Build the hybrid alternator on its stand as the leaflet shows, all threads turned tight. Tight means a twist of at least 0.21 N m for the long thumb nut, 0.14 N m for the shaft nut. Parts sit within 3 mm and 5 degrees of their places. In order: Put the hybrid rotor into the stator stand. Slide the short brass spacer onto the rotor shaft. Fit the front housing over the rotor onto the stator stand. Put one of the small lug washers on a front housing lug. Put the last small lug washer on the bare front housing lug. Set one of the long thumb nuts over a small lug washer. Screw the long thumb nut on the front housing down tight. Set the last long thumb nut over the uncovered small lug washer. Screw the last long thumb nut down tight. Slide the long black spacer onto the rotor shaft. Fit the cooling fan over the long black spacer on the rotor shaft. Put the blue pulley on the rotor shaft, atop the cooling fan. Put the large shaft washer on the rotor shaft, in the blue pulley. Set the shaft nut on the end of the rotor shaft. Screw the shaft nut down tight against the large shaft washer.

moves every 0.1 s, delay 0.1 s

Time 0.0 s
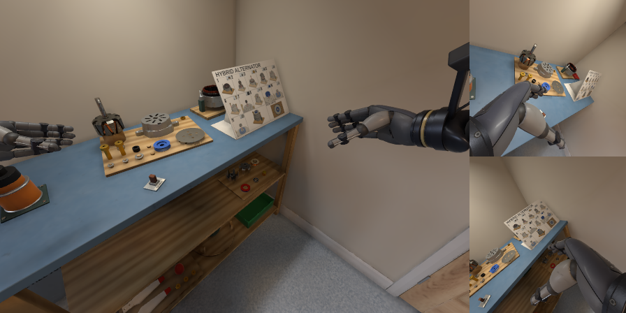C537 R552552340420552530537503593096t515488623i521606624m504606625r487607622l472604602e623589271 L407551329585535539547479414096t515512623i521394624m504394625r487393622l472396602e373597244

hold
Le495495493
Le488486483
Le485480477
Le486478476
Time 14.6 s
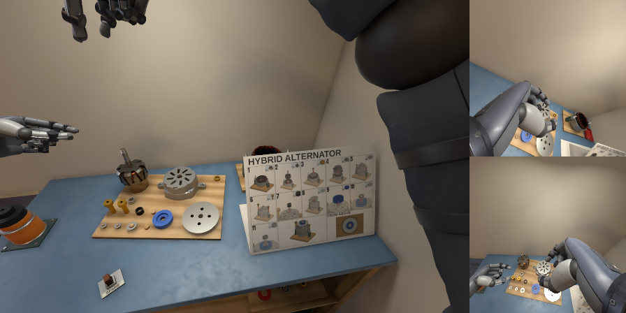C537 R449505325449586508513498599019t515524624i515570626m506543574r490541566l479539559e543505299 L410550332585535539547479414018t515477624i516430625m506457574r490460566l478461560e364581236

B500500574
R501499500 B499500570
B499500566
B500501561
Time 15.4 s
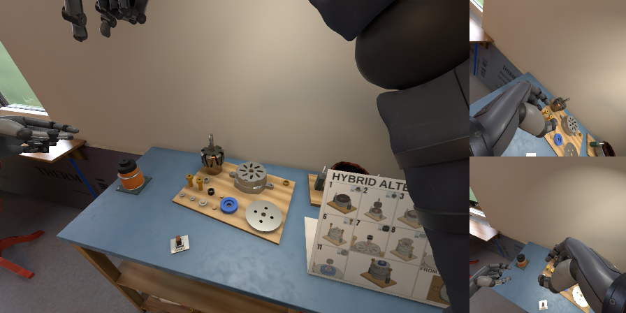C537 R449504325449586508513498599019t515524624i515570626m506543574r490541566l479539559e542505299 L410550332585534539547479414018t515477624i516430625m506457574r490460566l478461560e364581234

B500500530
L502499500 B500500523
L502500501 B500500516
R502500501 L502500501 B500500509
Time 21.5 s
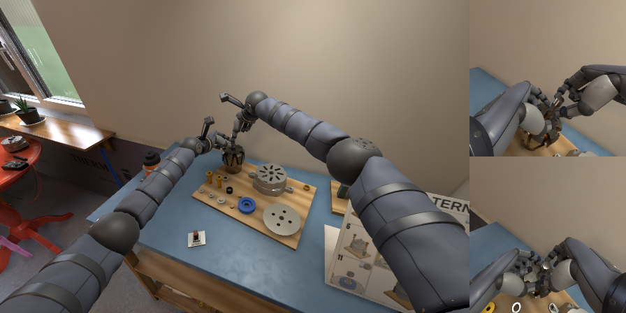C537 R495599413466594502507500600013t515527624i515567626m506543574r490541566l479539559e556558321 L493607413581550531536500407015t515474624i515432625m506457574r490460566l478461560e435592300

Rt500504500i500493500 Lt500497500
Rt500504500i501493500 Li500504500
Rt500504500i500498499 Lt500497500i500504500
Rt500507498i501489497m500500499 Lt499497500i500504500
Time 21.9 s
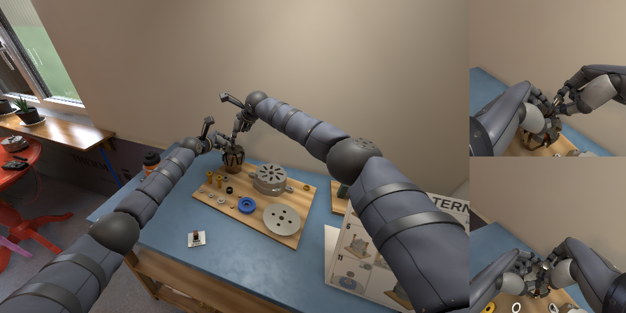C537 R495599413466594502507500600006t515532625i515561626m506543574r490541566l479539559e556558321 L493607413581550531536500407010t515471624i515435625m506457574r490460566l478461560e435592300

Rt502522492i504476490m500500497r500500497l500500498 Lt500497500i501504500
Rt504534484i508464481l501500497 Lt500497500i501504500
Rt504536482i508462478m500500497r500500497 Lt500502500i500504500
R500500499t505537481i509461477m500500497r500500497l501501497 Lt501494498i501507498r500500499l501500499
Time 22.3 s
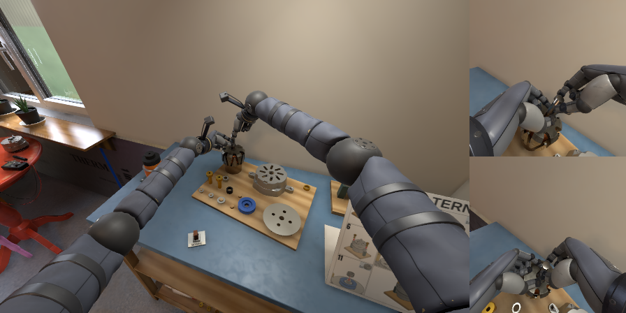C537 R495599413466594502507500600003t515534624i516559626m506544572r490541563l479539557e556558320 L493607413581550531536500407005t515469624i516439626m506457574r490460566l478461560e436592299

Rm500500497r500500497 Lt502479492i503520491m500500497r500500497l501500497
Rt505536482m500500497l500500498 Lt504466485i507532483
Rm500500497r500500497l500500498 Lt504465483i507534481m500500497r500500497
Lm500500497r500500497l501500497
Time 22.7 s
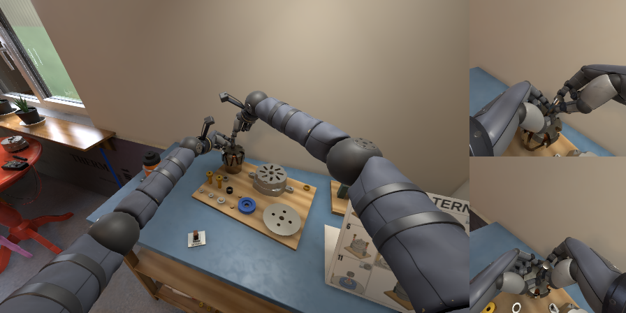C537 R495599413466594502507500600002t515535624i516559626m506544569r490540561l479540555e556558321 L493607413581550531536500407002t515466623i516441625m506457572r490460564l479461557e436592299

Rm500500497r500501497l500501498 Li507534481m500500497
Lm500500497r500500497
Rm500500497r500501498l500501498 Lm500500497r500500497l500500498
hold
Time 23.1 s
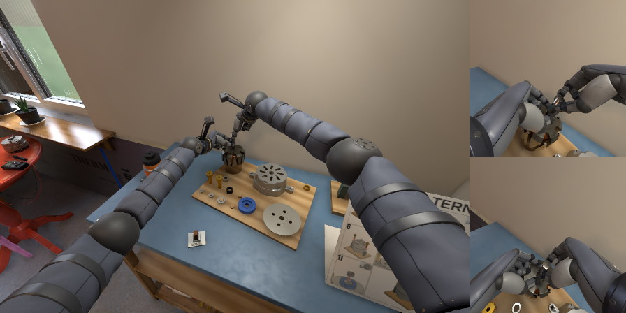C537 R495599413466594502507500600002t515535624i516559626m506544566r490541558l478541552e556558320 L493607413581550531536500407002t515466623i516441625m506457569r490460561l479461555e436592299

Lm500500497r500499497l500500498
Rm500501498r500501499l500501499 L501499500
Lm500500497l500499498
L501499499
Lt505466484m500499498r499499499
hold
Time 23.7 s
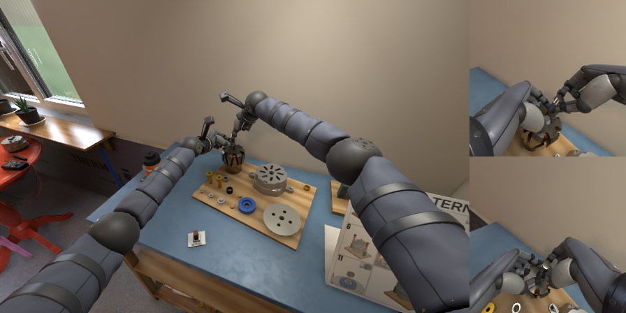C537 R495599413466594502507500600003t515535624i516559626m506545563r490542556l478542551e556558320 L493607413581550531536500407002t515466623i516441625m506456564r490459557l479460552e436592299

R500499499 L501498499t505467484m500499499l500499499
R500494499 L501493499r500499499
R500488499 L501486499
R500481499 L501480499
R500474497 L501473498
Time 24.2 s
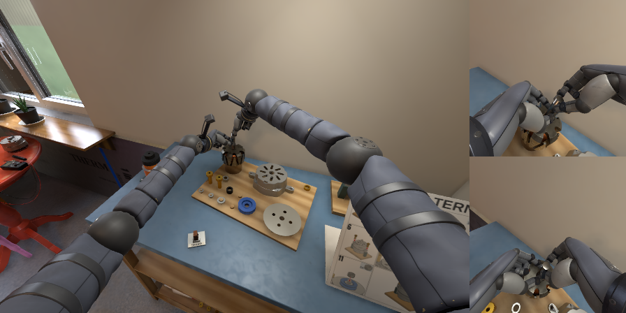C537 R495597412466594501507501600003t515534624i516559626m506545562r490542556l478542551e556558319 L493606412581551530536499407002t513465623i516441625m507455563r490458556l478459551e435591298

R499471495 L500470496e495488504
R499469495501500500500 L500471496
R500471496 L499471497
R500476497 L499475497
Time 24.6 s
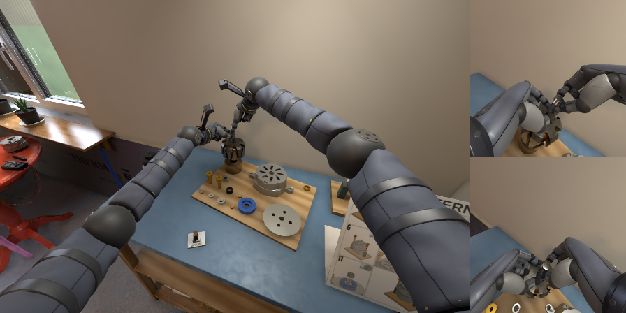C537 R495588413466594502507501600003t515534624i516559626m506545562r490542556l478542551e555554320 L493597412581550531536499407002t514465623i516441625m507455563r490458556l478459551e434588300

R501479497 L500479497
R501481496 L500481496t508467483r500499500l500499500
hold
R500492496 L500492496
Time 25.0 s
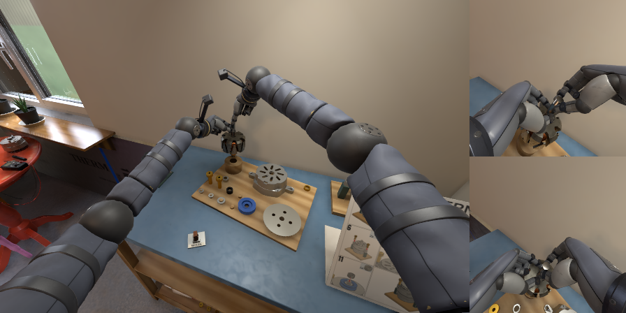C537 R495582413466594502507500600003t515534624i516559626m506545562r490542556l478542551e554550319 L493591412581550531536499407002t514465623i516441625m507455563r490457556l478458551e433585301

hold
hold
hold
hold
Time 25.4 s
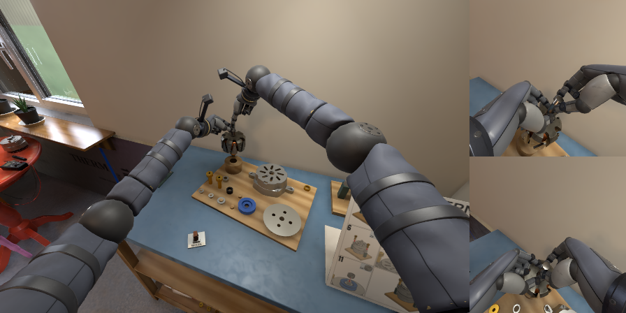C537 R495582413466594502507501600003t515534624i516559626m506545562r490542556l478542551e553550319 L493591412581550531536499407002t514465623i516441625m507455563r490457556l478458551e433585301

R500493494 L500492494
R500492492 L500491493
R500492493t507536481r499501500
L500493495
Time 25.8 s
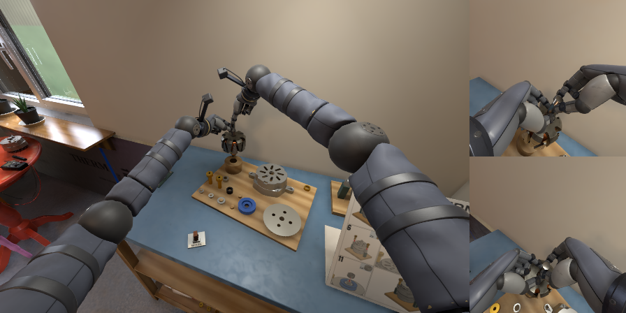C537 R495581412466594502507500600003t515534624i516559626m506545562r490542556l478542551e554550319 L493590412581550531536499407002t514465623i516441625m507455563r490457556l478458551e433585301

hold
hold
R505494492501501500500 L505494493501501500500
R511494489501502500500 L511494490501502500500
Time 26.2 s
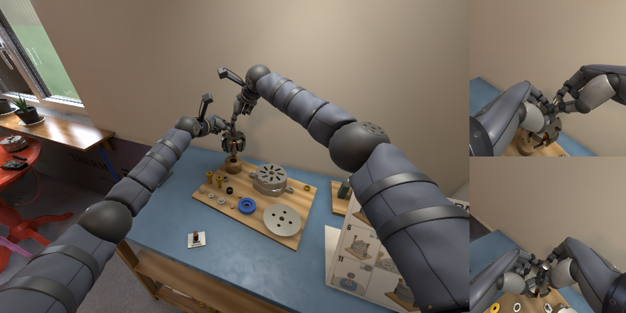C537 R495581412466594502508500600003t515535624i516559626m506545562r489543556l478542551e555550319 L493590411581550531536499407002t513465623i516441625m507455563r490457556l478458551e433585301

R518494486500503500500 L518494486501503500500
R522494483500503501500 L523494484501504500500t510467484
R527495480500504501500e537499494 L527495481500505500500
R530495478500505500500e540497490 L530495479500506500500
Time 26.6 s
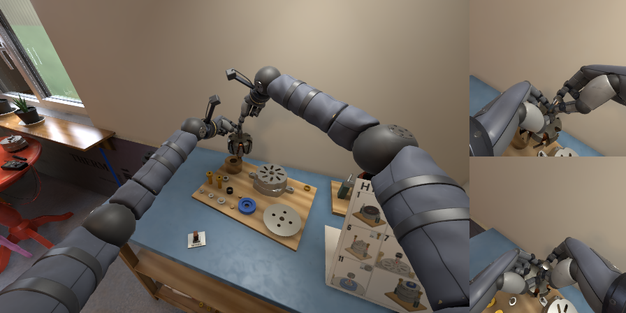C537 R504581407466594504512500599003t515535624i516559626m506545562r489543556l478542551e566550318 L502590407582550527531500405002t514465623i516441625m507455563r490457556l478458551e434587300

R532494477500505500500e537498490 L532494478501506500500
R532493476500505500500e536499488 L533493477501506499500
R532495476500506500500e535500486 L533494477501506499500e508500500
R532495477500506500500e533499485 L533494478501506500500e504493502
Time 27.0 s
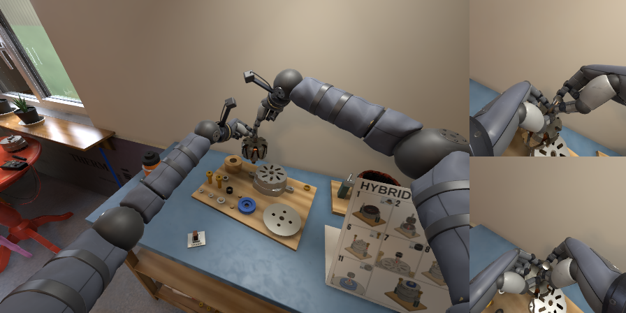C537 R518581399467594507521500598003t515535624i516559626m506545562r489543556l478542551e583550314 L516590399584550519522500403002t514466623i516441625m507455563r490457556l478458551e438589300

R532496477500505500500e531500484 L532495478500505500500e502489505
R531495478500505500500e529500483 L531494479500505499500e502487505
R528495479500505500500e525501484 L528495480501505500500e502486505
R525495481500504500500e521501485 L525495482501505500500e502483506
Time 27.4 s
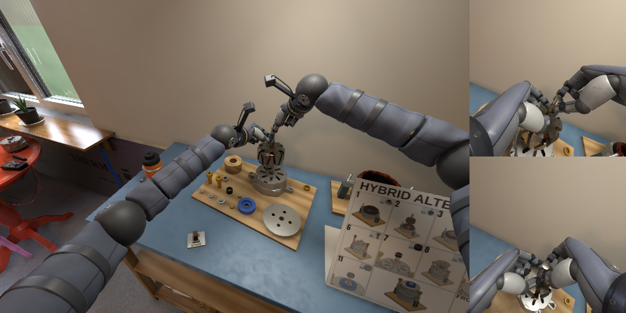C537 R532581391467594510529500596003t515535624i516559626m506545562r489543556l478542551e597551307 L530590391586550512515499401002t514465623i516441625m507455563r490457556l478458551e439586301

R520495484500503500500e517500487 L520495485500504500500e502485504
R514495487500502500500e512499490 L514495488500503499500e502487504
R509495490500502500500e508499493 L509495491501502499500e501490503
R506495493e505500496 L505495493e501494502
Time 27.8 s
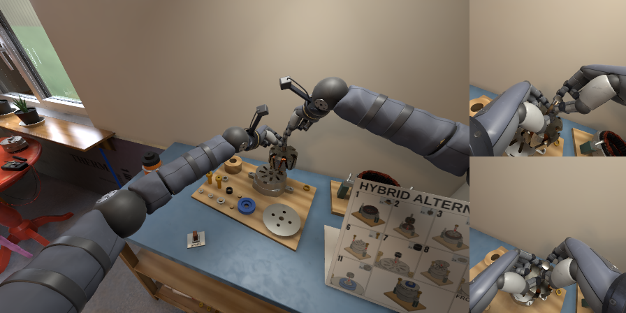C537 R541581385468594512534500594003t515535624i516559626m506545562r489543556l478542551e606551301 L539590386586550508509499400002t514466623i516441625m507455563r490457556l478458551e440580303

R502495495e502500498 L502494495501501500500t510466483i508534481e500495501
Re500499500 Le500497501
R498495497
hold
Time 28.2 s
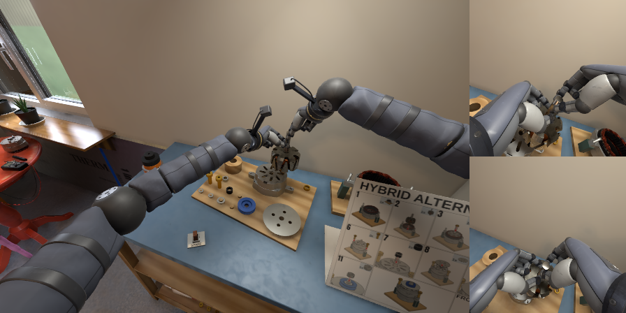C537 R543581385468594512535500594003t515535624i516559626m506545562r489543556l478542551e608551299 L541590385586550507508500400002t514466623i516441625m507455563r490457556l478458551e441578304

hold
R497494498 L497494497
R496494498 L496494497 B500500498
R495495498 L496494498500499499500 B500500496
